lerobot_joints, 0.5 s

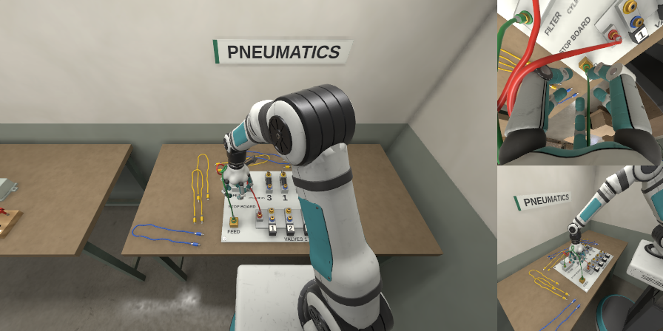R joints -26 32 108 8 46 -149, 488 241 203, -13 4 -99, -98 17 13, 48, tips 0 -33 146, 31 -10 147, 19 27 147, -19 25 147, -31 -10 146. Torso joints 842. Base. Camera 20 189 933, 64 0 -77, 0 -100 0
{"j1.pos": -26.4, "j2.pos": 32.1, "j3.pos": 107.7, "j4.pos": 7.8, "j5.pos": 45.8, "j6.pos": -149.4, "grip.pos": 31, "thumb_x.pos": 0.0, "thumb_y.pos": -32.5, "thumb_z.pos": 146.4, "index_x.pos": 31.1, "index_y.pos": -10.1, "index_z.pos": 146.5, "middle_x.pos": 19.2, "middle_y.pos": 26.6, "middle_z.pos": 146.9, "ring_x.pos": -18.5, "ring_y.pos": 25.1, "ring_z.pos": 146.7, "little_x.pos": -30.7, "little_y.pos": -10.2, "little_z.pos": 146.5, "t1.pos": 841.6, "forward.pos": 0.0, "left.pos": 0.0, "turn_left.pos": 0.0}

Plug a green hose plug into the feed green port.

{"j1.pos": -26.3, "j2.pos": 31.8, "j3.pos": 107.2, "j4.pos": 8.2, "j5.pos": 46.5, "j6.pos": -150.0, "grip.pos": 33, "thumb_x.pos": 0.0, "thumb_y.pos": -34.2, "thumb_z.pos": 146.8, "index_x.pos": 31.4, "index_y.pos": -10.4, "index_z.pos": 146.5, "middle_x.pos": 19.4, "middle_y.pos": 26.6, "middle_z.pos": 146.9, "ring_x.pos": -19.4, "ring_y.pos": 29.3, "ring_z.pos": 146.5, "little_x.pos": -30.8, "little_y.pos": -10.3, "little_z.pos": 146.4, "t1.pos": 842.1, "forward.pos": 0.0, "left.pos": 0.0, "turn_left.pos": 0.0}
